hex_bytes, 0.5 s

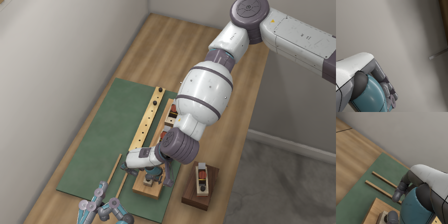R -76 1056 498, 1 100 0, -95 1 31, 11, tips 24 36 132, 26 81 135, 8 54 93. L -129 697 295, 5 -17 98, 100 1 -4, 0, tips 29 -54 100, 26 -60 154, 8 -54 93. Base. Camera 1130, 1 81 58, 100 -1 0

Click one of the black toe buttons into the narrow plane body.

8007FD82E800800800E548117FB81D800800800800800800800800800800800800FFF800800800800800800800800800800800800
